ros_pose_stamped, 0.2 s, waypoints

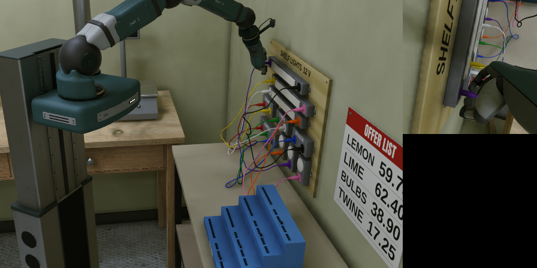R 391 705 379, 8 87 -48, 21 -49 -85, 9, tips 15 29 106, 18 61 109, 7 45 63. Base. Camera 880 -1001 854, -37 83 -41, 91 42 2
pose: {position: {x: 0.3914, y: 0.7046, z: 0.3793}, orientation: {x: -0.858, y: -0.071, z: -0.089, w: 0.500}}
gripper: {position: 0.0088}
thumb: {thumb_x: 0.0149, thumb_y: 0.0291, thumb_z: 0.1063}
index: {index_x: 0.0180, index_y: 0.0611, index_z: 0.1087}
middle: {middle_x: 0.0066, middle_y: 0.0448, middle_z: 0.0632}
base: {forward: 0.0000, left: 0.0000, turn_left: 0.000}

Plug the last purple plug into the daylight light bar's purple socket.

pose: {position: {x: 0.3902, y: 0.7050, z: 0.3797}, orientation: {x: -0.858, y: -0.071, z: -0.090, w: 0.500}}
gripper: {position: 0.0153}
thumb: {thumb_x: 0.0169, thumb_y: 0.0271, thumb_z: 0.1063}
index: {index_x: 0.0172, index_y: 0.0680, index_z: 0.1070}
middle: {middle_x: 0.0066, middle_y: 0.0428, middle_z: 0.0712}
base: {forward: -0.0002, left: 0.0000, turn_left: 0.001}
